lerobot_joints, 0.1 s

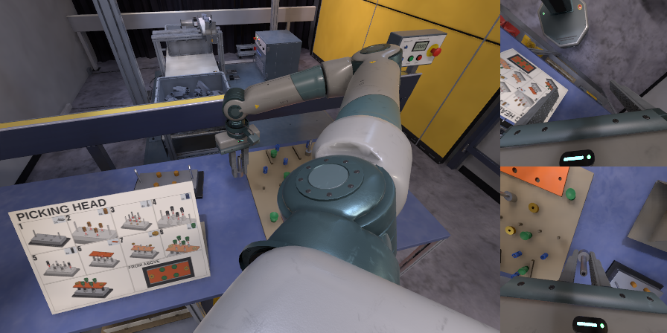R joints 67 93 -86 119 -98 73 -116, 383 -553 141, -1 0 -100, 60 80 0, 26. L joints 85 35 -63 119 -81 113 -95, 499 154 366, 0 0 -100, 0 100 0, 128. Torso joints 811. Base. Head -62 45. Camera 93 -75 719, 33 -63 -70, -89 -46 0
{"right_j1.pos": 67.3, "right_j2.pos": 92.9, "right_j3.pos": -86.1, "right_j4.pos": 118.7, "right_j5.pos": -98.2, "right_j6.pos": 73.2, "right_j7.pos": -115.7, "right_grip.pos": 21, "left_j1.pos": 85.3, "left_j2.pos": 34.9, "left_j3.pos": -63.1, "left_j4.pos": 119.4, "left_j5.pos": -81.3, "left_j6.pos": 112.9, "left_j7.pos": -94.6, "left_grip.pos": 100, "t1.pos": 811.3, "forward.pos": 0.0, "left.pos": 0.0, "turn_left.pos": 0.0, "pan.pos": -62.4, "tilt.pos": 44.6}

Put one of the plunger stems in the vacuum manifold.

{"right_j1.pos": 68.5, "right_j2.pos": 84.2, "right_j3.pos": -83.3, "right_j4.pos": 112.3, "right_j5.pos": -98.0, "right_j6.pos": 77.2, "right_j7.pos": -113.9, "right_grip.pos": 0, "left_j1.pos": 85.3, "left_j2.pos": 34.9, "left_j3.pos": -63.1, "left_j4.pos": 119.6, "left_j5.pos": -81.2, "left_j6.pos": 112.9, "left_j7.pos": -94.5, "left_grip.pos": 100, "t1.pos": 811.4, "forward.pos": 0.0, "left.pos": 0.0, "turn_left.pos": 0.0, "pan.pos": -62.3, "tilt.pos": 44.6}
